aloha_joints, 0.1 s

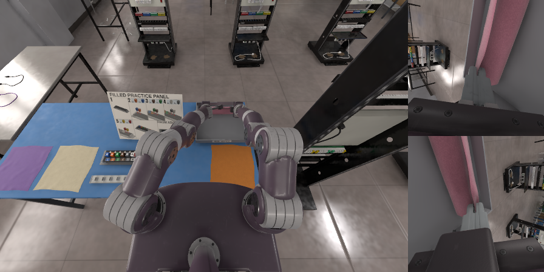R joints 2 57 69 3 34 4 -126, 699 -208 80, 74 1 -68, 68 1 74, 3. L joints -23 71 46 10 -68 19 172, 704 -12 83, 75 1 -66, -66 0 -75, 2. Torso joints 771. Base. Camera 12 -1 851, 52 0 -86, 0 -100 0
[-0.402, 1.233, 0.802, 0.167, -1.179, 0.331, 3.004, 0.03, 0.041, 0.999, 1.203, 0.056, 0.592, 0.064, -2.196, 0.03, 0.771, 0.000, 0.000, 0.000]

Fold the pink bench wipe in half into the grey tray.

[-0.410, 1.220, 0.858, 0.156, -1.182, 0.329, 3.022, 0.03, 0.043, 1.000, 1.263, 0.019, 0.625, 0.063, -2.231, 0.01, 0.774, 0.000, 0.000, 0.000]
